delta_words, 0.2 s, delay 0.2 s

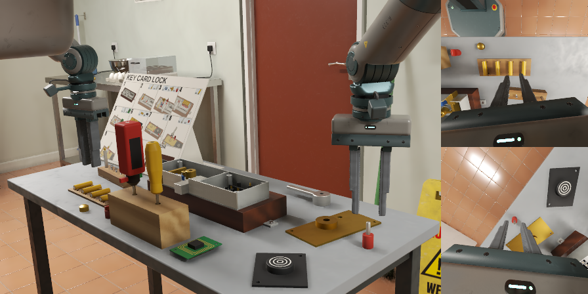R 252 337 865, 0 100 1, -95 0 32, 35. L -350 334 1268, 1 100 0, -77 0 64, 27. Base. Camera 417, -1 24 97, 100 5 0

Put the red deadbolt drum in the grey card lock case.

R right 0 L left 33 down 34 away 12 cw 9 B500500500
